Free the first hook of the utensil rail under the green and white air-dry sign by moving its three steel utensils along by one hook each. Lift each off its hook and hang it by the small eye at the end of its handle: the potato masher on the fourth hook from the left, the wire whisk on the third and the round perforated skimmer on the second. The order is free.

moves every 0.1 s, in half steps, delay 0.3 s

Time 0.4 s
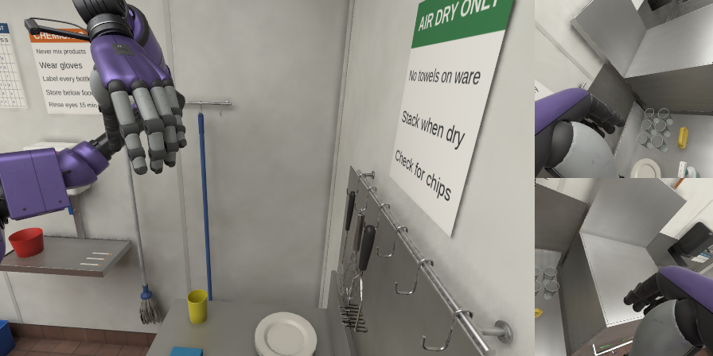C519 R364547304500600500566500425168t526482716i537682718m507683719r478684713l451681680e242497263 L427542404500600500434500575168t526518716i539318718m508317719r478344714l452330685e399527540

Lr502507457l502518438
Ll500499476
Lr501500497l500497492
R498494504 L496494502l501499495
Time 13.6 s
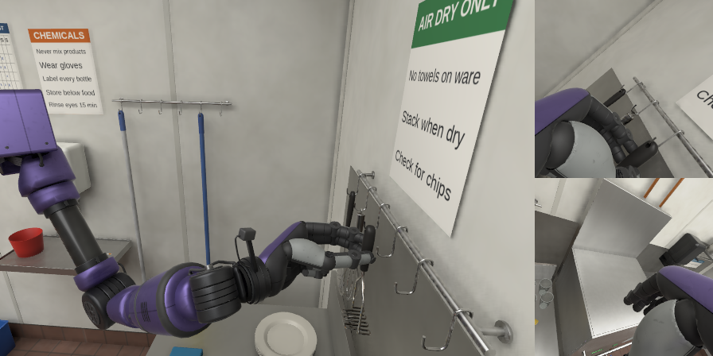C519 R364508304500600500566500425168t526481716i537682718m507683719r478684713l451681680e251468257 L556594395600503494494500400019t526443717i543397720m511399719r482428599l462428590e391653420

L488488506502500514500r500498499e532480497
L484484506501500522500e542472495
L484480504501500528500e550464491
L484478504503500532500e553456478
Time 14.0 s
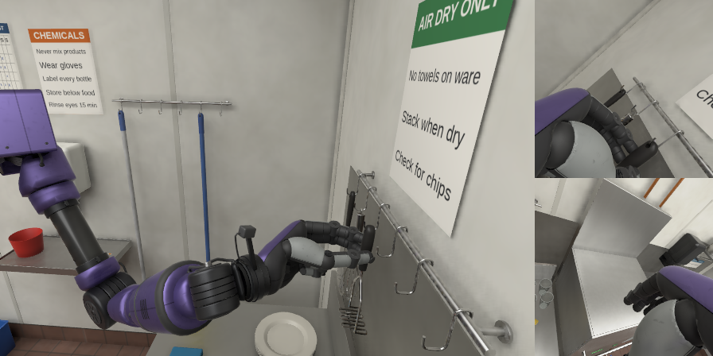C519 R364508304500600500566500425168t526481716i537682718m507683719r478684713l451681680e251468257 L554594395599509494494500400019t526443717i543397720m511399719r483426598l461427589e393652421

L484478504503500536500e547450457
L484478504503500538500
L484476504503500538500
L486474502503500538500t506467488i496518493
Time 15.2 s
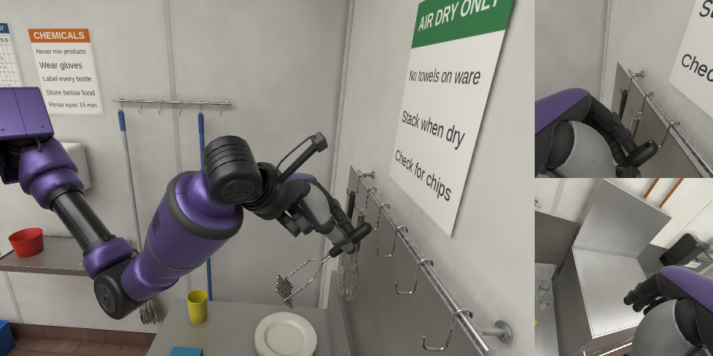C519 R364508304500600500566500425168t526481716i537682718m507683719r478684713l451681680e251468257 L545586396563577496494500400019t526443717i542397720m511399719r483425598l461427589e418618397

L500474506501502536500e516386432
L498474502501502532500e510382430
L498476500503502528500e508386442
L500476500503502522500e507394456
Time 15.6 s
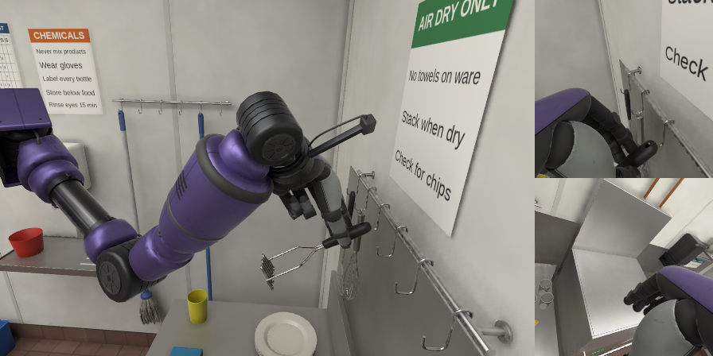C519 R364508304500600500566500425168t526481716i537682718m507683719r478684713l451681680e251468257 L543582396539592498494500400019t526443717i542397720m511399719r483425598l461427589e425597389

L500478502504500516500e505408468
L498476502502500510500e507424480
L496472502502502504500e506442488
L494470504e502456490
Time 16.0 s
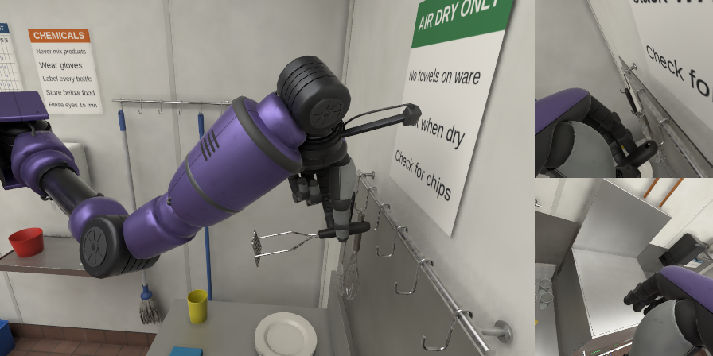C519 R364508304500600500566500425168t526481716i537682718m507683719r478684713l451681680e251468257 L542578396519598498494499400019t526443717i542397720m511399719r483425598l461427589e427576380

L494472500e504462492
L494478490500500498500e502458490
L495484472
L494486448
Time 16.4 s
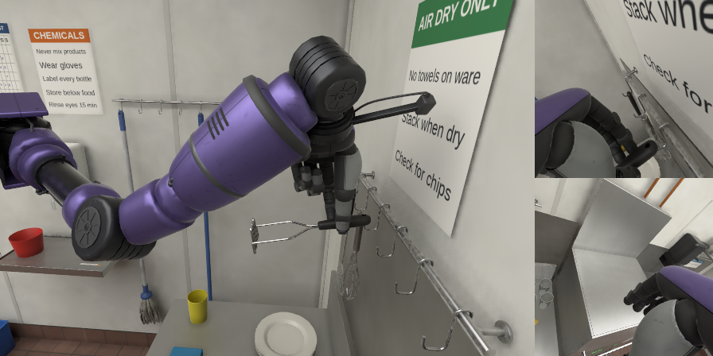C519 R364508304500600500566500425168t526481716i537682718m507683719r478684713l451681680e251468257 L542572396517599499494500400019t526443717i542397720m511399719r483425598l461427589e427569378

L492492434e491442480
L490496426
L490498430
L492502448
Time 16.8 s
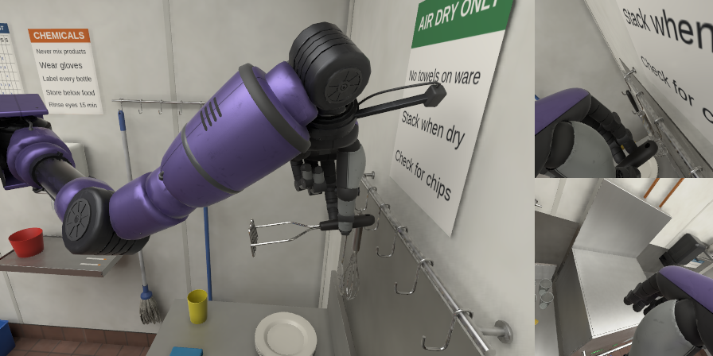C519 R364508304500600500566500425168t526481716i537682718m507683719r478684713l451681680e251468257 L542570385517599499494500400019t526443717i542397720m511399719r483425598l461427589e424563373

L493506468
L494506484
L496502496
Lt506467489i496519493m499516492
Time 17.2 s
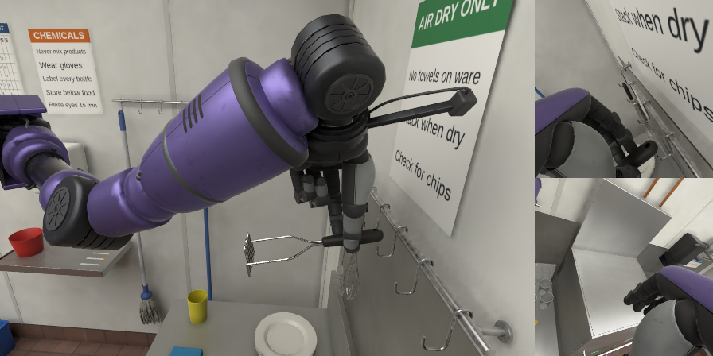C519 R364508304500600500566500425168t526481716i537682718m507683719r478684713l451681680e251468257 L540571372517599500494501400019t526443717i542397720m511399719r483425598l461427589e422558370

hold
hold
hold
hold
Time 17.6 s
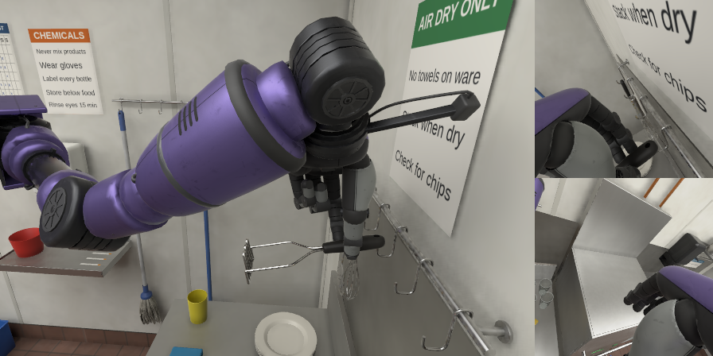C519 R364508304500600500566500425168t526481716i537682718m507683719r478684713l451681680e251468257 L540572371517599499494500400019t526443717i542397720m511399719r483425598l461427589e421559369

L500494504
L502494504500498502500
L500500508
L500510512500500500500
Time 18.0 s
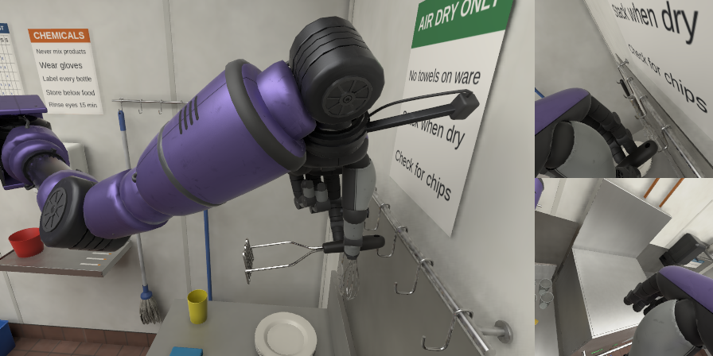C519 R364508304500600500566500425168t526481716i537682718m507683719r478684713l451681680e251468257 L540572371517599499494500400019t526443717i542397720m511399719r483425598l461427589e421558369

L500520510
L498522504500500498500
L496520500500500494500
L496518500500500488500
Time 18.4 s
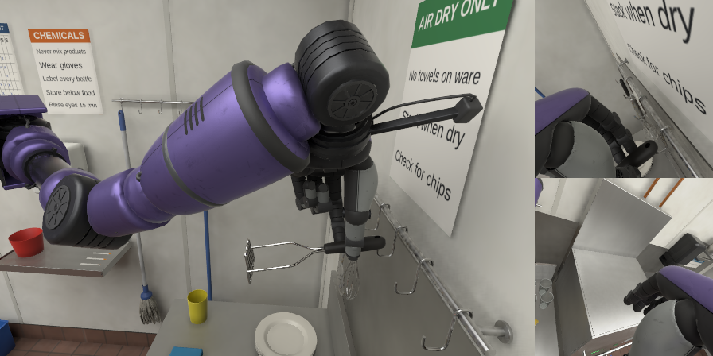C519 R364508304500600500566500425168t526481716i537682718m507683719r478684713l451681680e251468257 L541574372517599499494500400019t526443717i542397720m511399719r483425598l461427589e422559370

L494516502501500480500
L492518504499498474500
L494522504499498470500
L496522504501498468500
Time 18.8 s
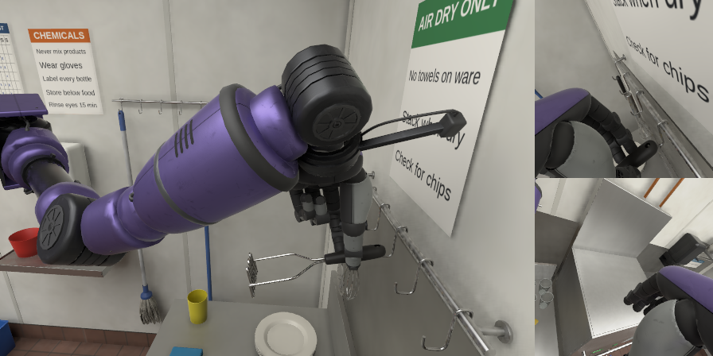C519 R364508304500600500566500425168t526481716i537682718m507683719r478684713l451681680e251468257 L542579371526597497493499400019t526443717i542397720m511399719r483425598l461427589e417570367

L496522502501496466500e476588515
L496522502501496464500e489594534
L500524504501496466500e489592542
L502522504499498466500e483580538
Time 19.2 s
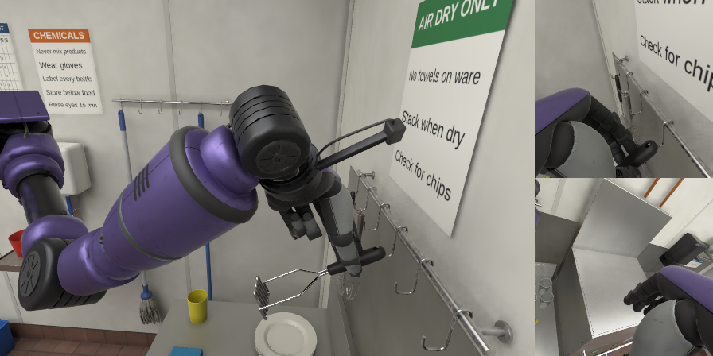C519 R364508304499600500566500425168t526481716i537682718m507683719r478684713l451681680e251468257 L542583371549587495493498400019t526443717i542397720m511399719r483425598l461427589e407592366

L502522504497500466500e485576542
L502520502497500466500e490574552
L504520502499498466500e492568554
L508520504499498464500e496562558
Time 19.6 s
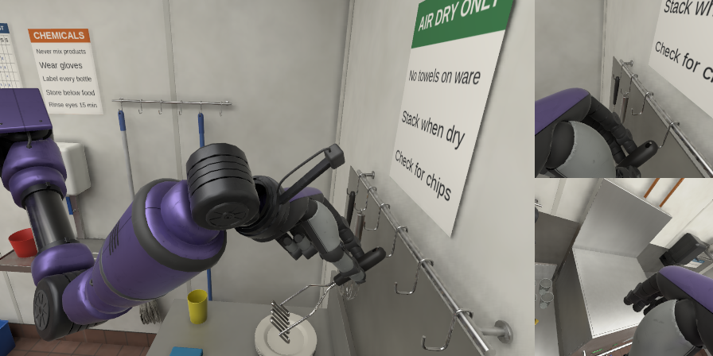C519 R364508304500600500567500425168t526481716i537682718m507683719r478684713l451681680e251468257 L544587371571570495494500400019t526443717i542397720m511399719r483425598l461427589e402614375

L510520502497500464500e504558568
L512520502497502464500e514550576
L512518504497502466500e520540579
L512516504497502466500e526530579
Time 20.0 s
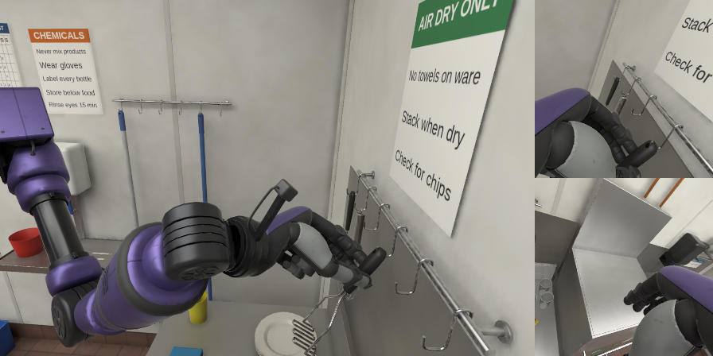C519 R364508304500600500566500425168t526481716i537682718m507683719r478684713l451681680e251468257 L547590371588548496495500400019t526443717i542397720m511399719r483425598l461427589e399632390

L514514504497502466500e528518571
L516514502497502470500e523508551
L516512502497504474500
L512508502499504480500
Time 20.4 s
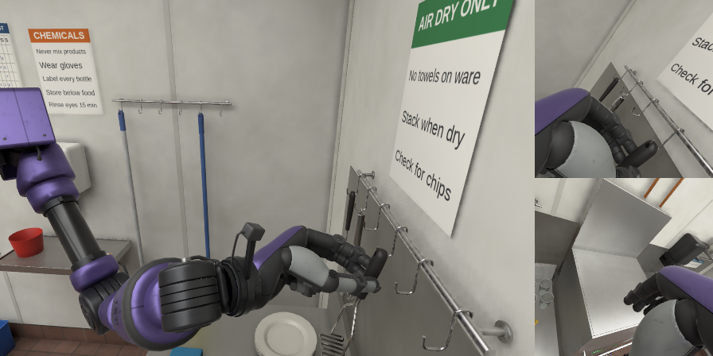C519 R364508304500600500567500425168t526481716i537682718m507683719r478684713l451681680e251468257 L551592370597522496495500400019t526443717i542397720m511399719r483425598l461427589e401641408

L506504504498502488500
L502502502498502494500
hold
hold
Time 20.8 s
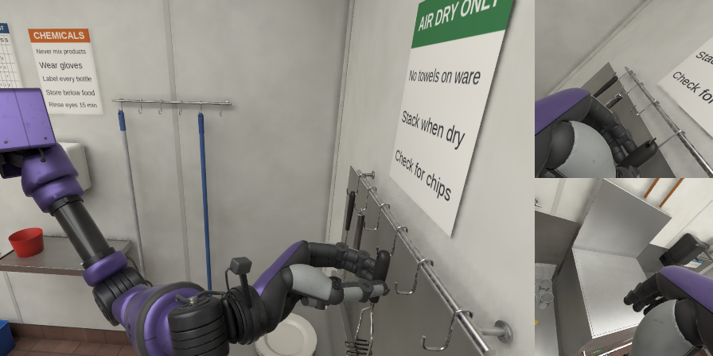C519 R364508304500600500566500425168t526481716i537682718m507683719r478684713l451681680e251468257 L554594370600506494494500400019t526443717i542397720m511399719r483425598l461427589e402644416

hold
L496500504500500500500t505475492i497515495m499512494
Lt502491498i499505498m500504498
L494500504t500501500i500499500m500499500
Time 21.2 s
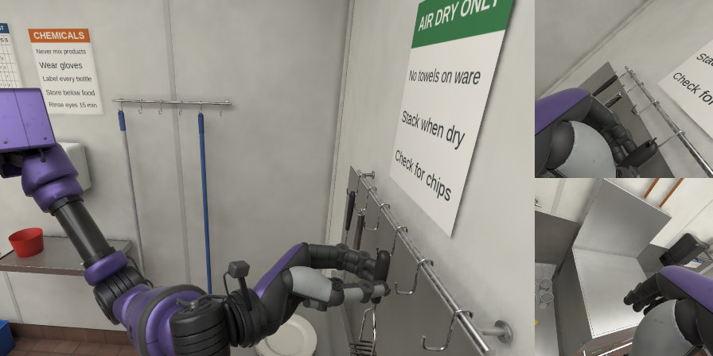C519 R364508304500600500566500425168t526481716i537682718m507683719r478684713l451681680e251468257 L554594370600505494494500400019t527443717i542397720m511399719r483425598l461427589e402645416

L494500504t500502500i500498500m500497500
L488500504t500503500i500497500m500497500
L482498503t499503500i500496500m500496500
L464496503t499511500i500488500m500486500r500501503l501504504
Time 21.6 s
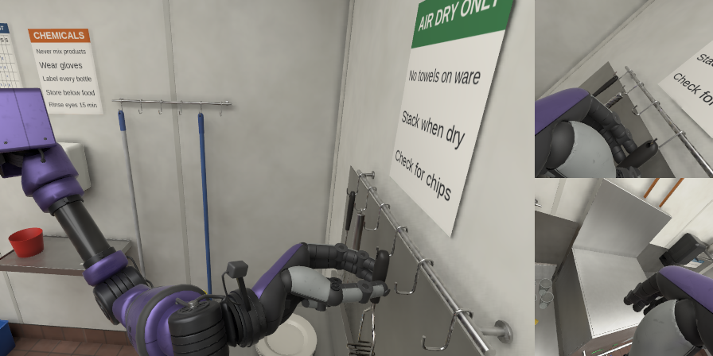C519 R364508304500600500566500425168t526481716i537682718m507683719r478684713l451681680e251468257 L553594370600505494494500400024t527446718i542395720m511398719r483425598l461427589e401645417

L448494510500498498500t500509500i500487500m500485500r500504511l500502504
L437496532t500506500r500502508l501503510
L438494558500498496500r500501505l501501505
L462496585r500500504l503504506e488524552
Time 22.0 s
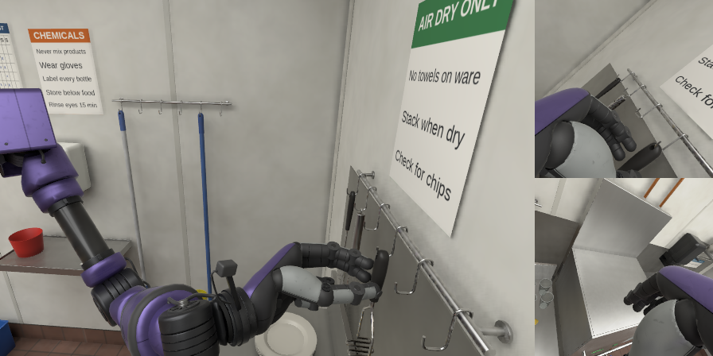C519 R364508304500600500566500425168t526481716i537682718m507683719r478684713l451681680e251468257 L547594371600505494494500400044t526455718i542384720m511385719r483427602l461430592e397648418

L489500602500498496500l502502505
L509500610r500500504l501500506
L515502608500498496500r500500504l500500503
L517500605r500500504l500499502e510502556
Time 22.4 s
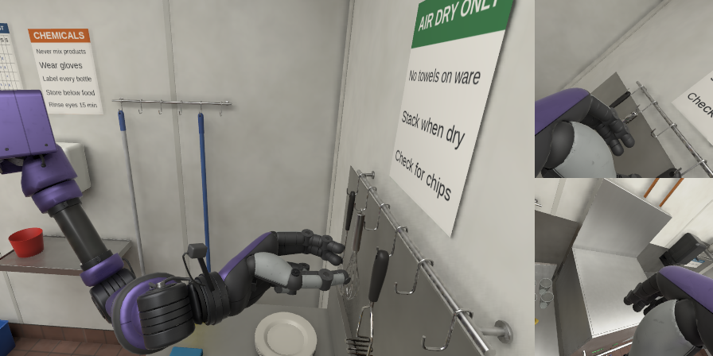C519 R364508304500600500567500425168t526481716i537682718m507683719r478684713l451681680e251468257 L538593386600504493493500400050t526456718i542380720m511381719r483429610l463433600e392656431

L519500603500496496500i500501500r500501503e515496550
L523500593e517492537
L526502577498496498500e519490523
L522502555
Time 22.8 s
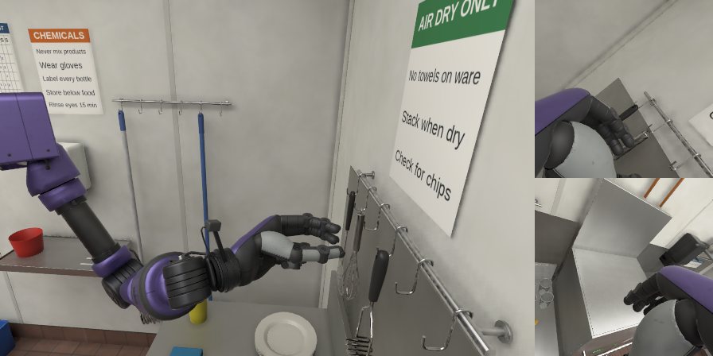C519 R364508304500600500566500425168t526481716i537682718m507683719r478684713l451681680e251468257 L542594408600501492492501400050t526456718i542380720m511381719r483429615l463432604e391659448

L515502534
L505498518
L500498510500496500500
hold
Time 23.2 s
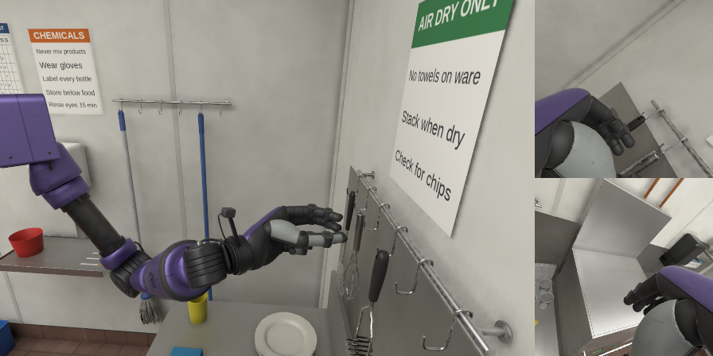C519 R364508304500600500566500425168t526481716i537682718m507683719r478684713l451681680e251468257 L546594420600500493493500400049t526456718i542381720m511381719r483429615l463432604e391658456

hold
L526498499t500496500i500505500m500504500
L552498498500498502500t500495500i500506500
L556498500t500495500i500506500m500504500
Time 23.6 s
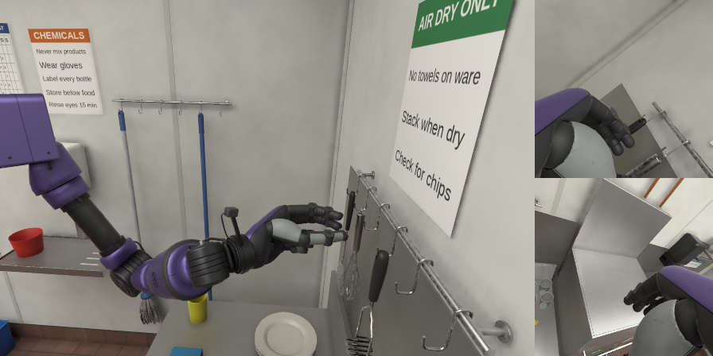C519 R364508304500600500566500425168t526481716i537682718m507683719r478684713l451681680e251468257 L547594421600500494494500400049t526456718i542381720m511381719r483429615l463432604e392658456

L542500499t500495500i500506500m500505500e541474473
L522498501500502502500t500496500i500506500
L510496502t500496500i500506500m500505500
L502496504t500496500i500506500m500505500
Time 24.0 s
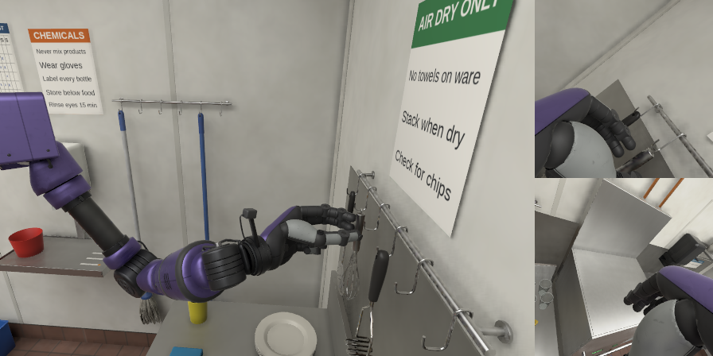C519 R365508304500600500566500425168t526481716i537682718m507683719r478684713l451681680e251468257 L558595420600501496496500400037t527450718i542388720m511386719r483429615l463432604e398654452

Lt499496500i500506500
Lt499496500i500506500m500505500
Lt500495500i500507499m500505500
L498498502t500495500i500507499m500505500
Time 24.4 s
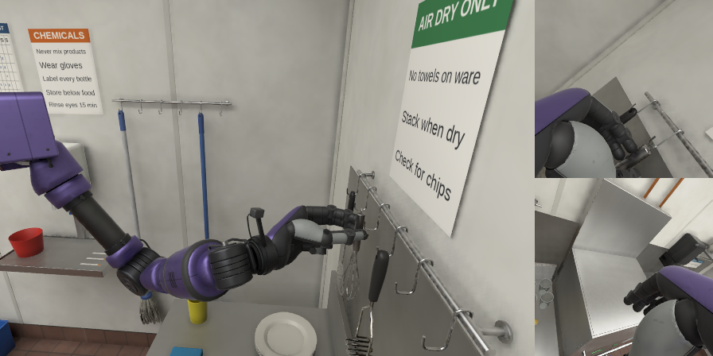C519 R364508304500600500566500425168t526481716i537682718m507683719r478684713l451681680e251468257 L559594420600501495495500400025t527445718i542396720m511392719r483429615l463432604e400653453

Lt500501500i499501499m500505500
Lt500501499m500505500
Lm500505500
Lm500505500
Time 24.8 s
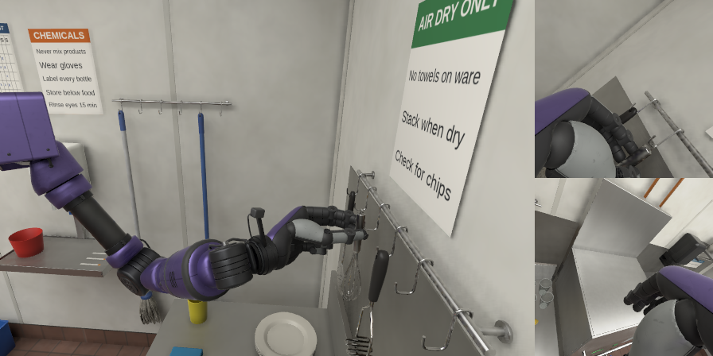C519 R364508304500600500566500425168t526481716i537682718m507683719r478684713l451681680e251468257 L559594420600501495495500400018t526443718i542400720m511398719r483429615l463432604e400653453

Lt500492499i500502500m500502499
Lt501479495i499508497m499506496r500500496l501499496
Lt503468490i498514495m499511493r500500495
Lt503467488i497516494m499515492r500500495l501499495
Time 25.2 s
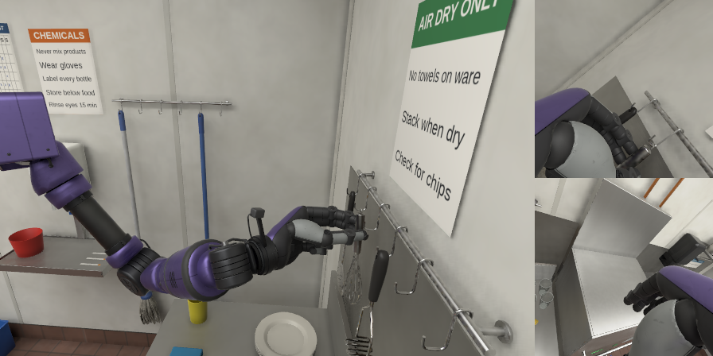C519 R364508304500600500566500425168t526481716i537682718m507683719r478684713l451681680e251468257 L559594420600502495495500400018t526445718i541399719m511402720r483429615l463432604e400653452

Lt504467489m499516493r500500495l501499496
Li497516494r500499495l501499496
Lr499499495l501499496
Lr499499495l500499496
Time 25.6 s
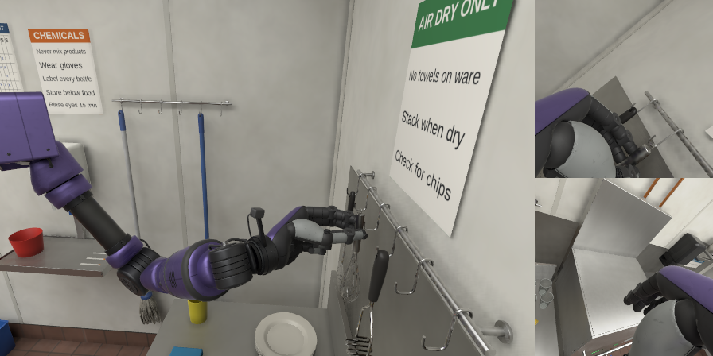C519 R364508304500600500566500425168t526481716i537682718m507683719r478684713l451681680e251468257 L559594420600502495495500400014t526441717i541400719m512401719r483429609l463430599e400653453

hold
L494494504500500504500r500499495l500499496
L490492504500500510500
L484488506499500518500r500498496l500499497
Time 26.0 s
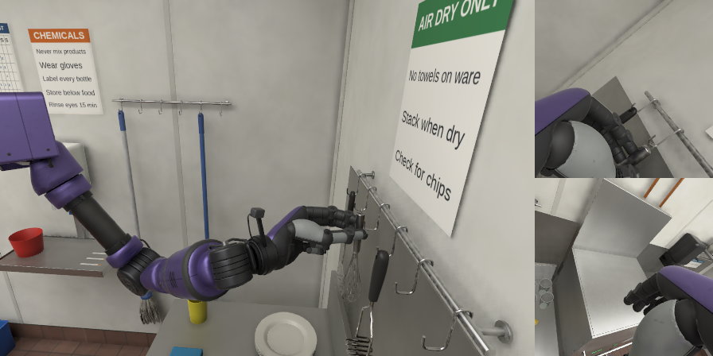C519 R364508304500600500566500425168t526481716i537682718m507683719r478684713l451681680e251468257 L559594420600502495495500400014t526441717i542400719m512401719r483429603l463429594e400653453

L482484505501500524500
L480480503503500530500r499498498l500499498
L478482503503498534500r499497499
L480482501501498536500e546458437
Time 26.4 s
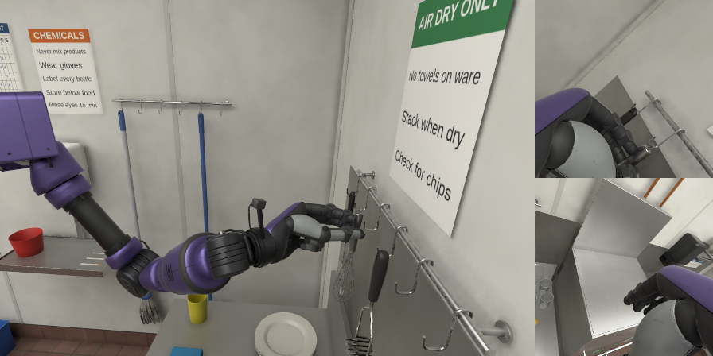C519 R364508304500600500566500425168t526481716i537682718m507683719r478684713l451681680e251468257 L557594420599514494494500400014t526441717i542400719m512401719r483427599l462428590e401653449

L482480501501498536500
L484478504503500538500
L486476504503500538500
L488474504503500538500e547434411
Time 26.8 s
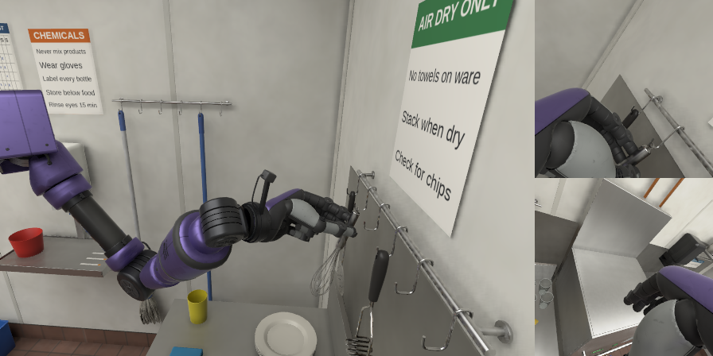C519 R364508304500600500566500425168t526481716i537682718m507683719r478684713l451681680e251468257 L552592420592539495495500400014t526441717i542400719m512401719r482425598l461427589e408646440

L490476504503498538500e533430383
L490474502503498536500e528422373
L490474500503498536500e526414377
L492474502503498536500e525404385
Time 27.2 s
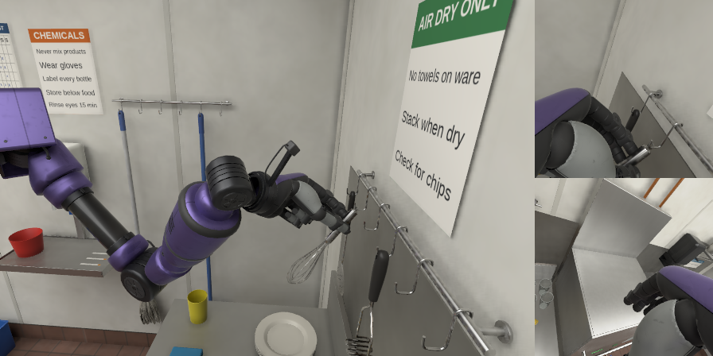C519 R364508304500600500566500425168t526481716i537682718m507683719r478684713l451681680e251468257 L549589421577564495494500400014t526441717i542401719m512401719r482425598l461427589e417635425

L496472502503498536500e523396395
L498472502505498534500e527390413
L498472500505498534500e528390431
L498474502505498532500e528392445
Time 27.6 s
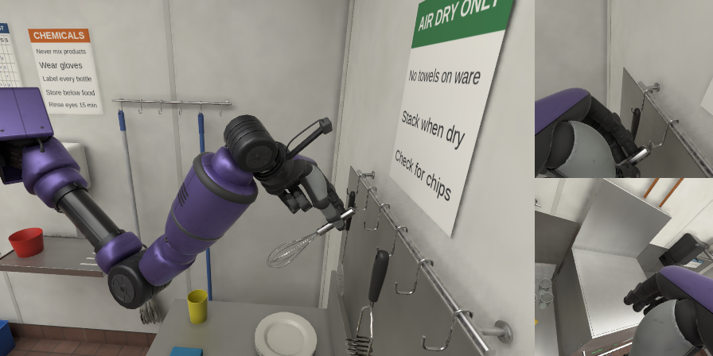C519 R364508304500600500566500425168t526481716i537682718m507683719r478684713l451681680e251468257 L546586421556583496494499400014t526441717i542401719m512401719r482425598l461427589e422616402

L500474502503500530500e525392453
L500474502503500526500e519402463
L498474502503500522500e521414479
L498474502502500514500e516430486
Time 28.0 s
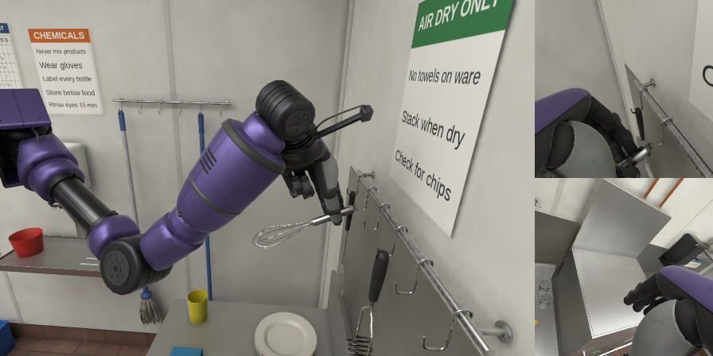C519 R364508304500600500566500425168t526481716i537682718m507683719r478684713l451681680e251468257 L545581421532595498495499400014t526441717i542401719m511401719r482425598l461427589e429594391

L498472504502502508500e508444486
L496472504500502502500e503454482
L494472502e499464482
L494474494e496470484
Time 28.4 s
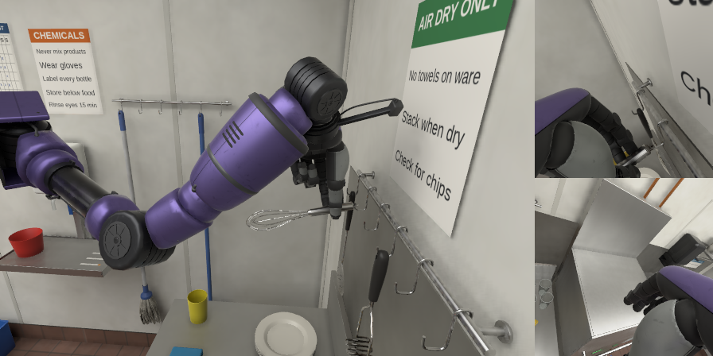C519 R364508304500600500566500425168t526481716i537682718m507683719r478684713l451681680e251468257 L544577421518598499495500400014t526441717i542401719m511401719r482425598l461427589e432580389

L497478482
L495486460
L494492440
L492496426
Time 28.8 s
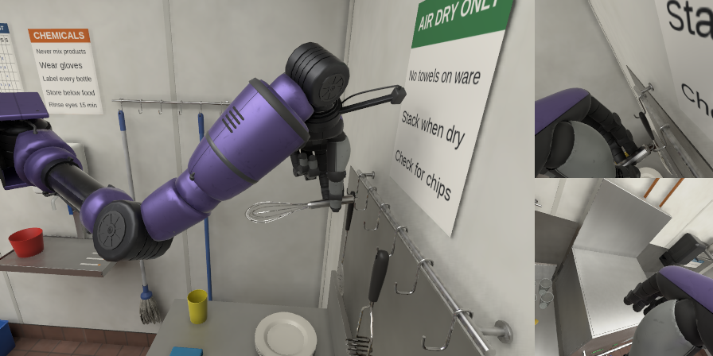C519 R364508304500600500566500425168t526481716i537682718m507683719r478684713l451681680e251468257 L544572419519598498495499400014t526441717i542401719m511401719r482425598l461427589e431575385

L492498426
L492502438
L493504454
L495504476t505467488
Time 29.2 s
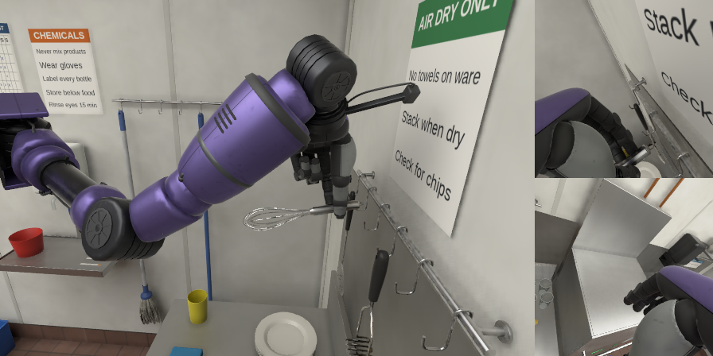C519 R364508304500600500566500425168t526481716i537682718m507683719r478684713l451681680e251468257 L543571404519598500495501400014t526441717i542401719m511401719r482425598l461427589e428571380

L496504490
L498502498
hold
hold
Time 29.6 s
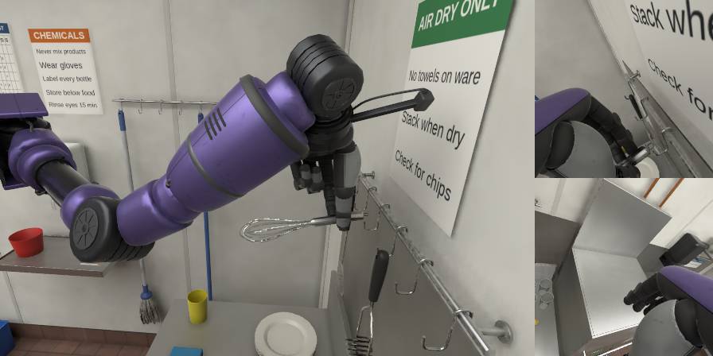C519 R364508304500600500566500425168t526481716i537682718m507683719r478684713l451681680e251468257 L542573396519598500495501400014t526441717i542401719m511401719r482425598l461427589e426570377

hold
hold
hold
L496496506
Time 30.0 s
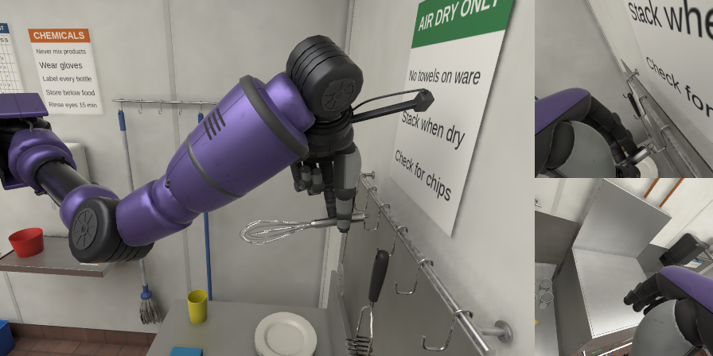C519 R364508304500600500566500425168t526481716i537682718m507683719r478684713l451681680e251468257 L543573396519598499495500400014t526441717i542401719m511401719r482425598l461427589e426570377

hold
hold
hold
L498508502502500502500
L496518502
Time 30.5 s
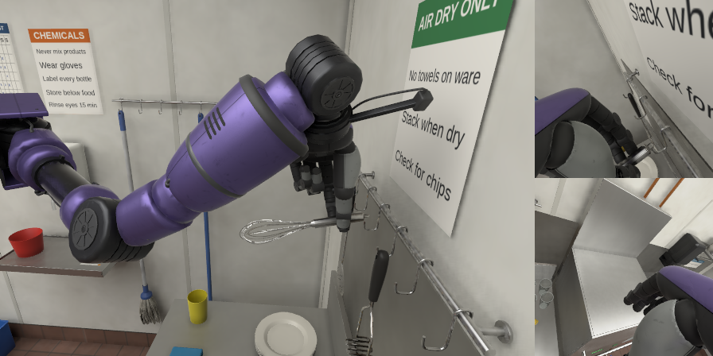C519 R364508304500600500566500425168t526481716i537682718m507683719r478684713l451681680e251468257 L542573396519598499495500400014t526441717i542401719m511401719r482425598l461427589e426571377

L498522506
L498518510
L498514508500500496500
L496514502498500488500
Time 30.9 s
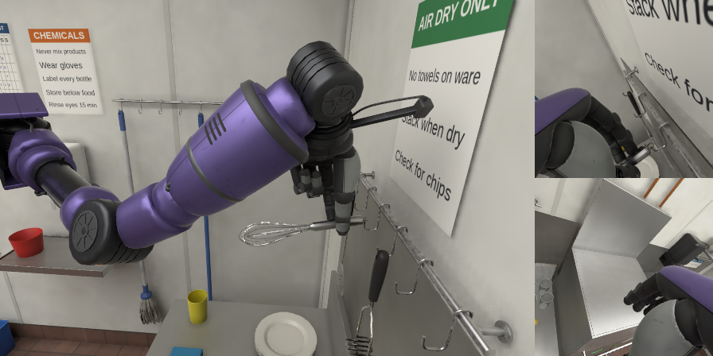C519 R364508304500600500566500425168t526481716i537682718m507683719r478684713l451681680e251468257 L542576396518598500494501400014t526441717i542401719m511401719r482425598l461427589e426573377

L494518500499498480500
L494520502499498472500
L494522502499500470500
L494522504501498468500
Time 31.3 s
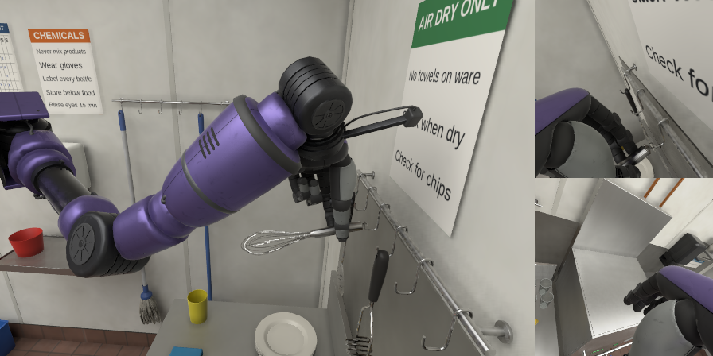C519 R364508304500600500566500425168t526481716i537682718m507683719r478684713l451681680e251468257 L543580396527596498494500400014t526441717i542401719m512401719r482425598l461427589e422581376

L496520504501496466500
L498522502501496464500
L500524502499498466500
L502524502499498466500
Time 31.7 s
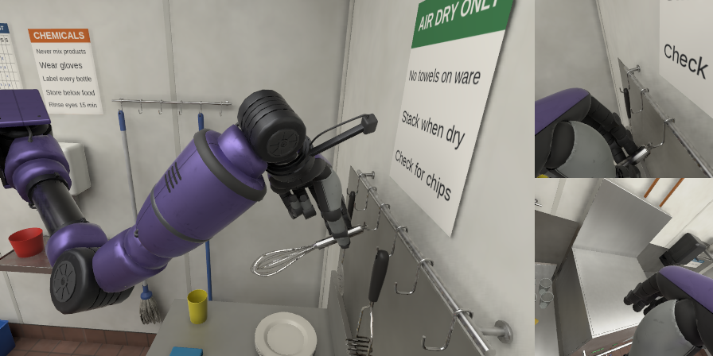C519 R364508304499600500566500425168t526481716i537682718m507683719r478684713l451681680e251468257 L544584396550587497494500400014t526441717i542401719m512401719r482425598l461427589e411600374

L504520502499498464500e467578535
L504520502499498464500e478584557
L506520504499498464500e488582576
L510520506497498464500e494574584
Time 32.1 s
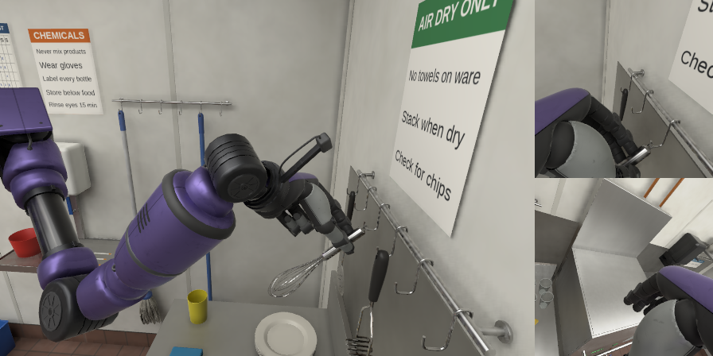C519 R364508304500600500566500425168t526481716i537682718m507683719r478684713l451681680e251468257 L546588396572570496494500400014t526441717i542401719m512401719r482425598l461427589e401620379

L512520504497500464500e497566588
L512520502497502464500e503558590
L514518502497502464500e509548592
L516518502497502466500e515534592
